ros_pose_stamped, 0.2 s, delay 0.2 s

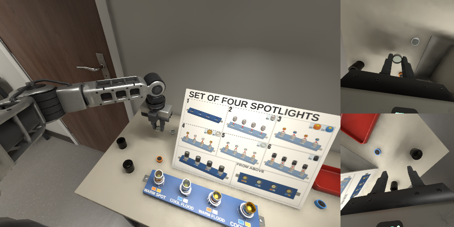R 289 -410 112, 0 0 -100, -68 -73 0, 54. L 486 177 73, 3 0 -100, -6 -100 0, 25. Base. Camera 120 23 509, 71 20 -67, 27 -96 0
right_pose: {position: {x: 0.2894, y: -0.4101, z: 0.1122}, orientation: {x: -0.931, y: 0.366, z: -0.001, w: 0.000}}
right_gripper: {position: 0.0541}
left_pose: {position: {x: 0.4861, y: 0.1772, z: 0.0735}, orientation: {x: 0.999, y: -0.029, z: 0.014, w: 0.001}}
left_gripper: {position: 0.0247}
base: {forward: 0.0000, left: 0.0000, turn_left: 0.000}

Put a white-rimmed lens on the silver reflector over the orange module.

right_pose: {position: {x: 0.2895, y: -0.4100, z: 0.1120}, orientation: {x: -0.931, y: 0.366, z: -0.001, w: 0.000}}
left_pose: {position: {x: 0.4034, y: 0.1321, z: 0.1090}, orientation: {x: 0.999, y: -0.034, z: 0.014, w: 0.001}}
left_gripper: {position: 0.0189}
base: {forward: 0.0001, left: -0.0001, turn_left: 0.000}
